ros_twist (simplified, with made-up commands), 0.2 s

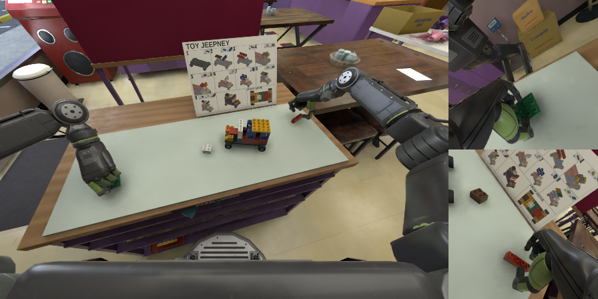R 638 -335 36, -1 -1 -100, 77 64 -1, 22, tips 17 21 107, 17 72 108, 6 44 74, -10 41 66, -21 39 60. L 307 366 32, -1 0 -100, 89 46 -1, 19, tips 17 -23 107, 17 -71 107, 6 -45 63, -10 -42 56, -22 -41 52. Base. Head 0 52. Camera 97 0 476, 61 0 -79, 0 -100 0

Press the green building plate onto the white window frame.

right_twist: {linear: {x: 0.000, y: -0.002, z: -0.001}, angular: {x: 0.00, y: 0.00, z: 0.00}}
right_gripper: {position: 0.022}
right_thumb: {thumb_x: 0.000, thumb_y: 0.000, thumb_z: 0.000}
right_index: {index_x: 0.000, index_y: 0.000, index_z: 0.000}
right_middle: {middle_x: 0.000, middle_y: 0.000, middle_z: 0.000}
right_ring: {ring_x: 0.000, ring_y: 0.000, ring_z: 0.000}
right_little: {little_x: 0.000, little_y: 0.000, little_z: 0.000}
left_twist: {linear: {x: 0.046, y: -0.097, z: 0.010}, angular: {x: 0.01, y: -0.03, z: 0.21}}
left_gripper: {position: 0.004}
left_thumb: {thumb_x: 0.000, thumb_y: 0.000, thumb_z: 0.000}
left_index: {index_x: 0.000, index_y: 0.000, index_z: 0.000}
left_middle: {middle_x: 0.000, middle_y: 0.000, middle_z: 0.000}
left_ring: {ring_x: 0.000, ring_y: 0.000, ring_z: 0.000}
left_little: {little_x: 0.000, little_y: 0.000, little_z: 0.000}
cmd_vel: {linear: {x: 0.000, y: 0.000}, angular: {z: 0.00}}
head: {pan: 0.00, tilt: 0.00}
